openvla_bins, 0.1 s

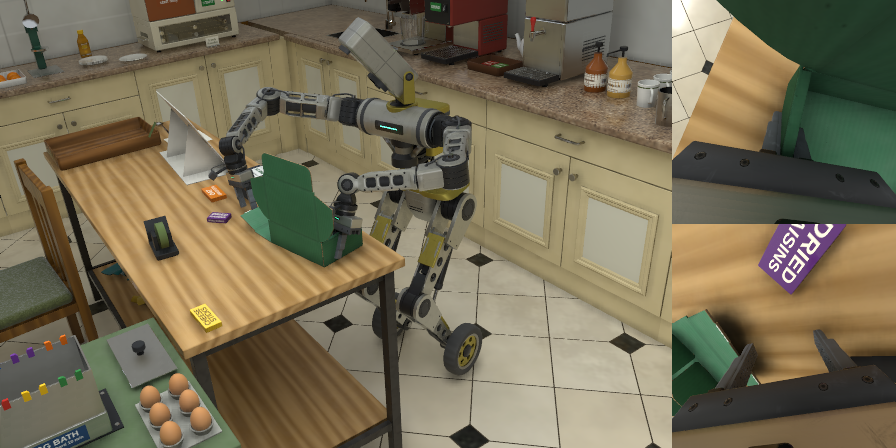R -296 -64 2213, 24 92 31, -53 -14 83, 80. L 0 86 1902, -19 96 20, -70 -28 66, 9. Base. Camera 1781, -8 -88 -46

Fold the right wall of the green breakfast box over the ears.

132 127 123 126 129 126 185 128 128 128 128 128 128 10 128 128 128
